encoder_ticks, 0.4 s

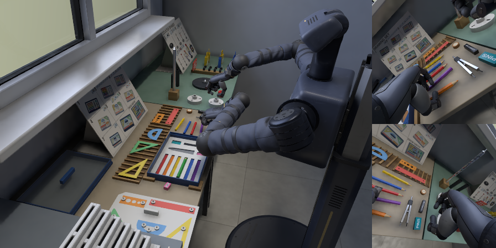R joints 94 69 -101 120 -124 63 -118, 521 -280 112, 1 0 -100, 100 -1 1, 8, tips 17 31 107, 18 64 108, 6 44 74, -10 40 66, -22 39 60. L joints 56 -6 -84 93 9 -107 93, 475 -126 24, 17 3 -98, -97 -18 -17, 8, tips 18 -30 106, 18 -63 107, 6 -43 74, -10 -40 66, -21 -39 59. Torso joints 555. Base. Camera -28 1054 816, 40 -75 -52, -87 -49 3
3122,2828,903,3418,632,2760,706,8,17,31,107,18,64,108,6,44,74,-10,40,66,-22,39,60,2690,1982,1092,3105,2148,826,3104,8,18,-30,106,18,-63,107,6,-43,74,-10,-40,66,-21,-39,59,555,0,0,2048

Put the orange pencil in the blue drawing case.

3121,2828,903,3418,631,2759,707,8,17,31,107,18,63,108,6,44,74,-10,40,66,-21,38,59,2703,1987,1050,3090,2172,853,3146,8,18,-30,106,18,-63,107,6,-43,74,-10,-40,66,-21,-39,59,556,0,0,2048
